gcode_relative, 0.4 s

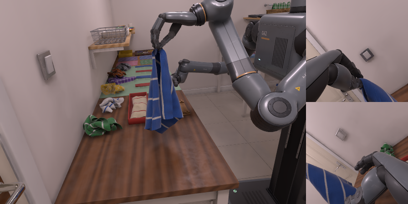R 543 -131 998, -2 100 0, 100 2 0, 69, tips 17 4 123, 27 90 125, 6 90 124, -17 91 121. L 591 116 1232, 57 2 -82, -82 -2 -57, 0, tips 16 -38 125, 24 -53 126, 6 -51 125, -13 -48 121. Base. Camera 632 783 1325, -1 -91 -41, -100 5 -8

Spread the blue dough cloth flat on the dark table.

T1 G91 G1 X-4.3 Y10.2 Z-0.7 A-0.4 B0.0 C-2.2 S51.0
T1 M100 (thumb) -0.1 7.9 0.0
T1 M100 (index) -0.7 -6.9 0.0
T1 M100 (middle) 0.0 -7.8 0.0
T1 M100 (ring) 1.4 -8.9 0.0
T2 G91 G1 X0.3 Y1.7 Z1.4 A0.0 B0.0 C2.8 S0.0
